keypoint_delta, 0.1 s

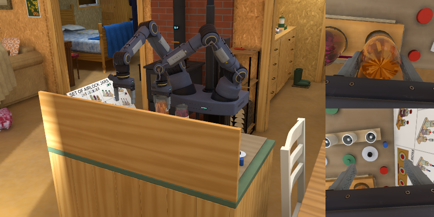R -219 578 1690, 0 100 -1, -85 0 52, 94. L -25 661 1808, 0 100 0, -85 0 52, 73. Base. Camera 783, -1 35 94, 100 3 0

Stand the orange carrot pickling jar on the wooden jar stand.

R500500500500500500500500500 L501498500508499494492500504 B500500500
